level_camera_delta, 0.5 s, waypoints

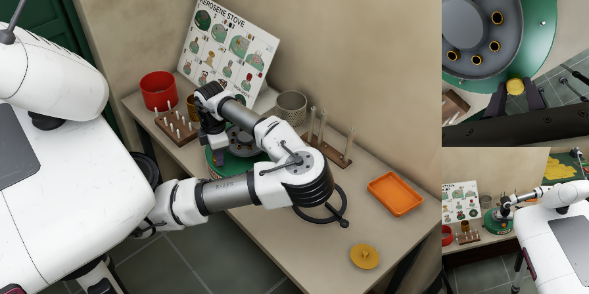R -78 879 781, 0 100 0, 29 0 -96, 30. Base. Camera 1773, -6 73 68, 100 8 0

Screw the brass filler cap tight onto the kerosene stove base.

R500500500500612499492 B500500500
